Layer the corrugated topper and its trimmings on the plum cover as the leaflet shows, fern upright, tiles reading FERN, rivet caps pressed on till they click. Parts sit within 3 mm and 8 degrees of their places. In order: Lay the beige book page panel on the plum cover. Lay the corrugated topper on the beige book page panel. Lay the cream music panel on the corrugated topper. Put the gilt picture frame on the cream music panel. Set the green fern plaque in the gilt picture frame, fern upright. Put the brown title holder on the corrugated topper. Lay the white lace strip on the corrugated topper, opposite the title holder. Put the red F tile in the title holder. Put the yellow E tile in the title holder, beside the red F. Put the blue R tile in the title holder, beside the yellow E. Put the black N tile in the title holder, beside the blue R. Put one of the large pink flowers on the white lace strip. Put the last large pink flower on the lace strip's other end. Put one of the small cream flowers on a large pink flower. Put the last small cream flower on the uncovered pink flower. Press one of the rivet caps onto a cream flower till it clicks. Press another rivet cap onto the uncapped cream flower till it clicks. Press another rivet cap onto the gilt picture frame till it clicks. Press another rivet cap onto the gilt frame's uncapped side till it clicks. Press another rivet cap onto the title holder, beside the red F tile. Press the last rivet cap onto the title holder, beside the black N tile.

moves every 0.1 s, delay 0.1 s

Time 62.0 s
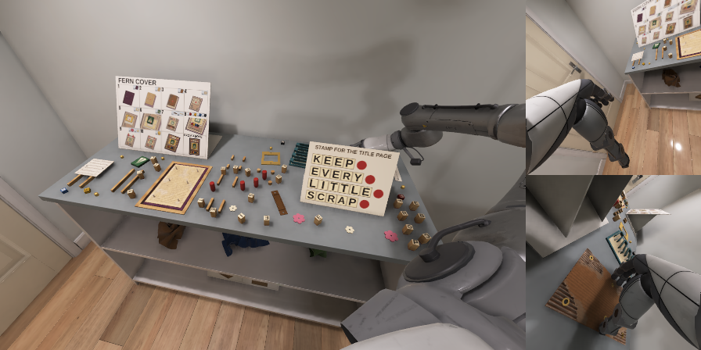C541 R598628420502591542402494518084t510499634i525602635m506595636r489593631e624540322 L346556250500600500549500413103t509510633i525388635m507387635r489387631e363556155 E471541

R500494499
R500493499
R500491499
R500490499
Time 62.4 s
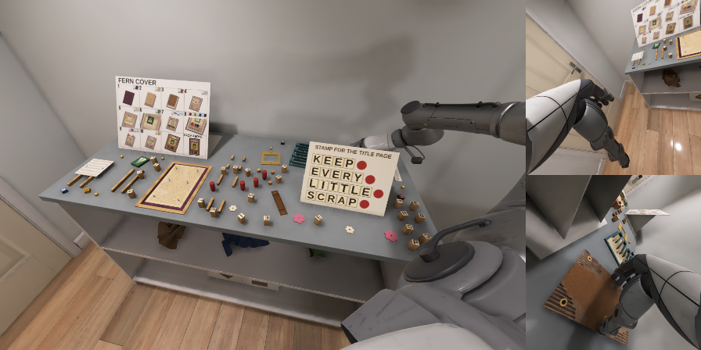C541 R598626420502591542402494518084t510499634i526602635m506595636r489593631e624539322 L346556250500600500549500413103t509510633i525388635m507387635r489387631e363556155 E471541

R500490499
R500493499
hold
hold
